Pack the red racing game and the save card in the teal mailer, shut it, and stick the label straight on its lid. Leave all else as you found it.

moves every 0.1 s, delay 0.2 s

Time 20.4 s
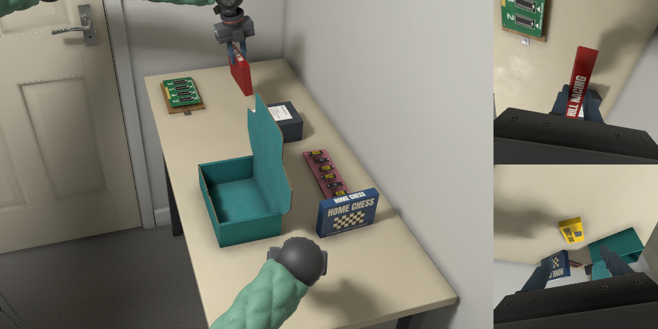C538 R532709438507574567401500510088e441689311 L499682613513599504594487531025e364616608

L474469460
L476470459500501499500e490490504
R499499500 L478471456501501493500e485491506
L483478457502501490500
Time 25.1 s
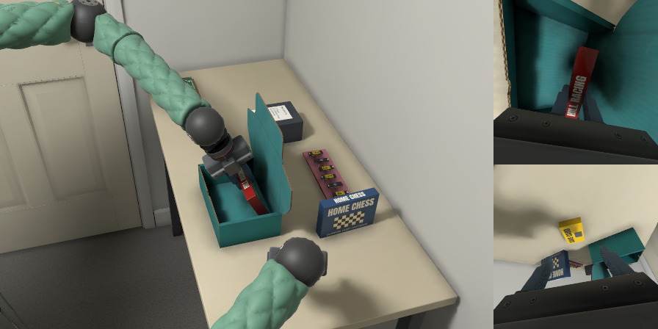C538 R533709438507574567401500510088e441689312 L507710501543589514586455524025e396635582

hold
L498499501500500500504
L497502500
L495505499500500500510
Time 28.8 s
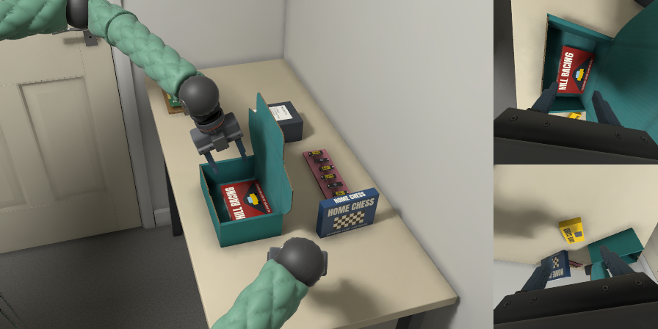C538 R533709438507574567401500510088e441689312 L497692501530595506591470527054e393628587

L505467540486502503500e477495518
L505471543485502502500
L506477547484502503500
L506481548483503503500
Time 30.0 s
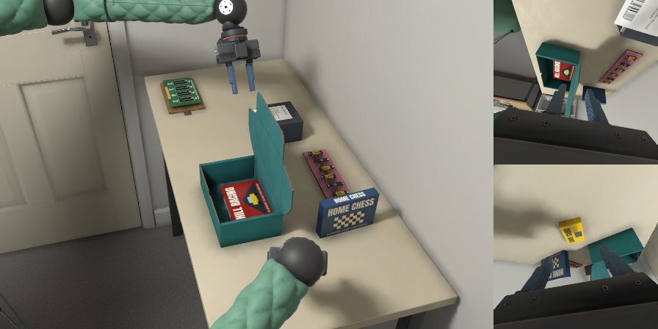C538 R533709438507574567401500510088e441689311 L505674553516583446596500528036e370633603

hold
hold
hold
hold
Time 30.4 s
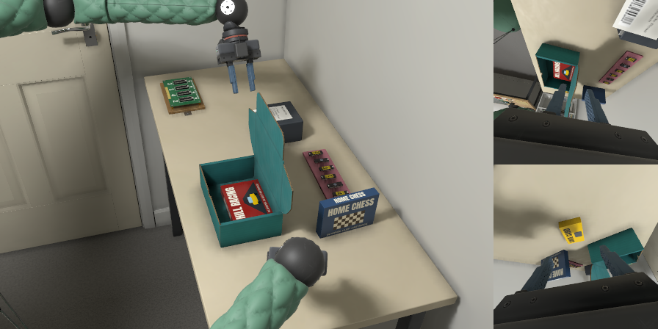C538 R533709438507574567401500510088e441689311 L505675554516582445596500528036e370634603

R499501502
R499505503500500500495
R499511505
R500517507500500500489
R500523509
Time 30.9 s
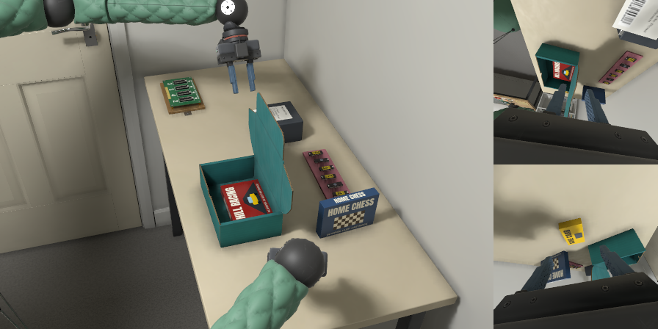C538 R533711438507574567401500510088e441690312 L505675554516582445596500528036e370634603

R500524510500500500495
R500522511
R500519512499500499496
R500515512
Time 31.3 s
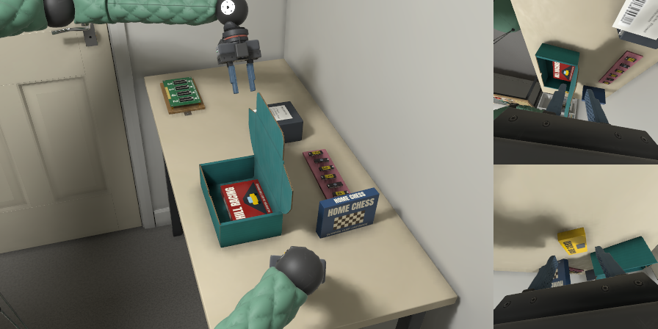C538 R533721442506574567401499510072e440693316 L505675554516582445596500528036e370634603

R500510510500500500491
R499506507
R499503504
hold
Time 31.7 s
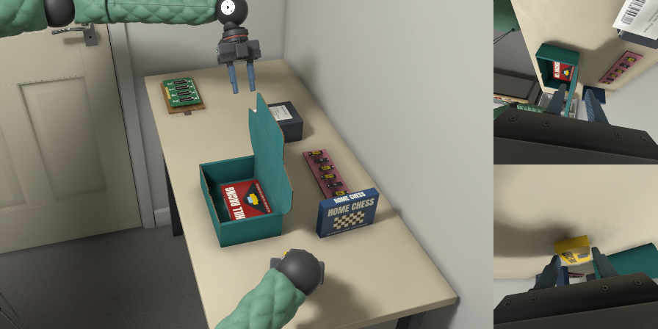C538 R534728447506574567400500510059e440696321 L505675554516582445596500528036e370634603

hold
R499498500
hold
R499498500500500500488
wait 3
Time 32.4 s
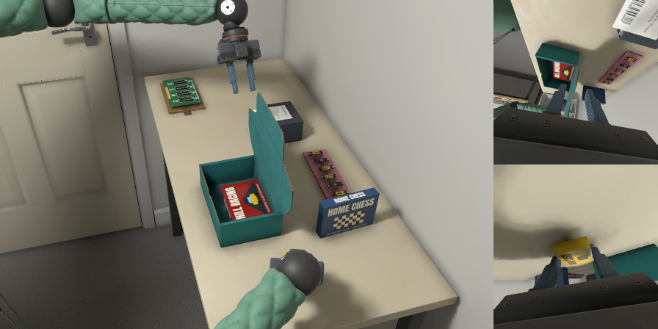C538 R534729448506574567400500510059e440697322 L505675554516582445596500528036e370634603

hold
R499494500
R499487499
R497477497
R493469496500499499500
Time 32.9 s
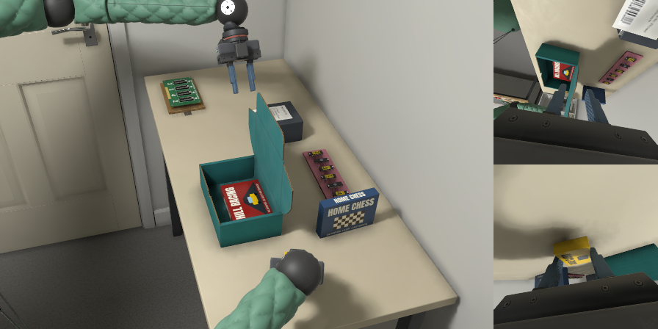C538 R534728448506574567400500510051e440697322 L505675554516582445596500528036e370634603

R483466498500495499500
R472466501500491500500
R463470505500488501500
R459473512500487500500
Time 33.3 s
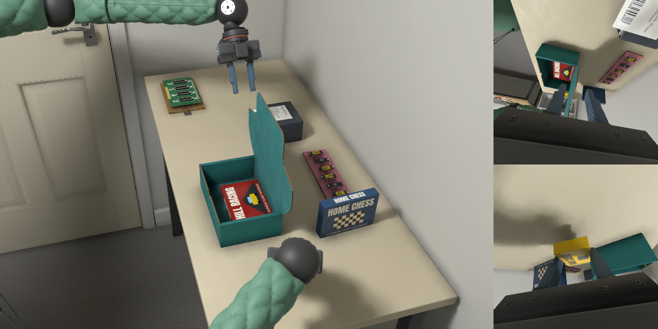C538 R531717446505574567400501507051e442693318 L505675554516582445596500528036e370634603

R464480525500489500500
R473486537500491500500
R481491547500493501500
R485494552500494500500
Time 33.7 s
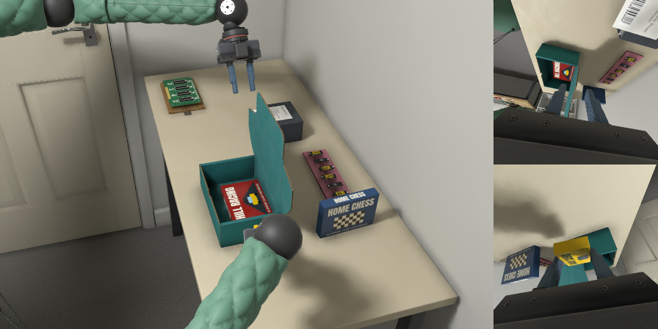C538 R516707452494575566400501491051e443691317 L505675554516582445596500528036e370634603

R487495555500495500500
R487495555500496500500
R486495553500496500500
R487495550500496499500 L498498499
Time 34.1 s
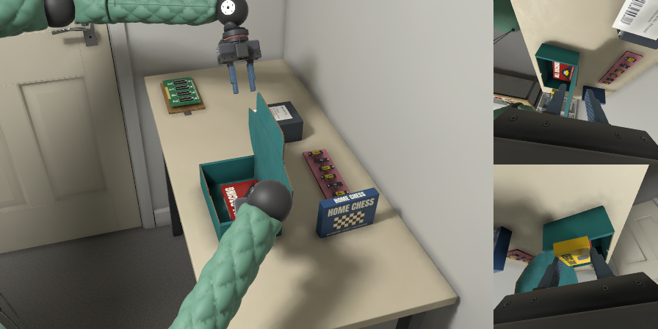C538 R510704473488575565402500481051e450694334 L505675555516582445596500528036e370634603

R489495544501496499500
R492496535501497500500
R494497522500498500500
R497497513
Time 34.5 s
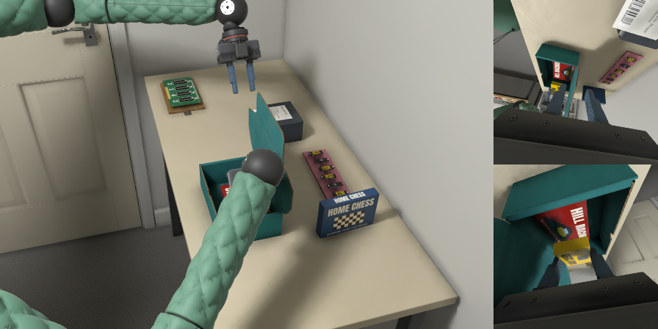C538 R505703494484575565403500475051e455696352 L505675555516582445596500528036e370634603

R498498504
hold
R499498499
R500498499
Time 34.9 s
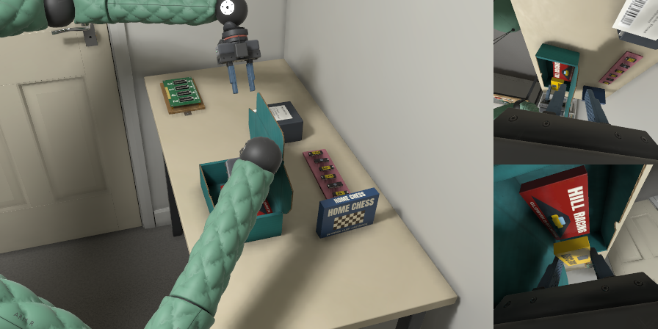C538 R504703501483575564404500474051e456696358 L505675555516582445596500528036e370634603

hold
hold
R500499498
hold
R500499498
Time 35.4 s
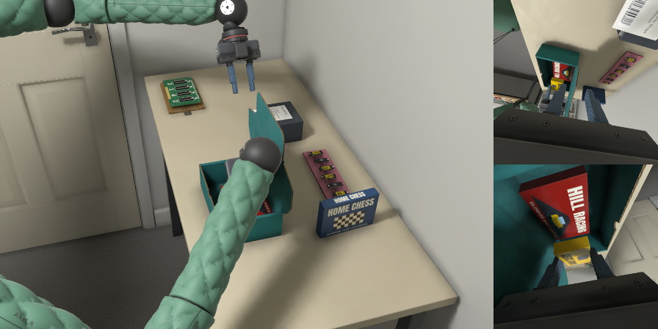C538 R504703501483575564404500474051e456696358 L505675555516582445596500528036e370634603

hold
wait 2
R499503499
R500509499
R500518498
